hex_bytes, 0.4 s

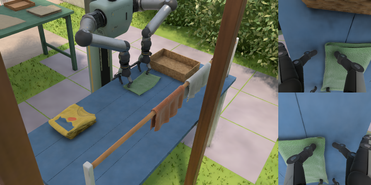R -67 1103 1531, 2 100 5, -79 -2 61, 44, tips 0 -33 145, 23 100 131, 0 29 147, -23 102 129. L 67 1104 1708, -5 100 -2, 80 3 -60, 46, tips 0 36 144, 23 -102 129, 0 -28 147, -23 -103 129. Base. Camera 1908, 2 61 79, 100 -3 0

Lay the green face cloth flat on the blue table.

80883E8047E17FF801A4380080E8008008008008008008008008008007FC7C28058157FF800A628007D980C800800800800800800800800800800800800
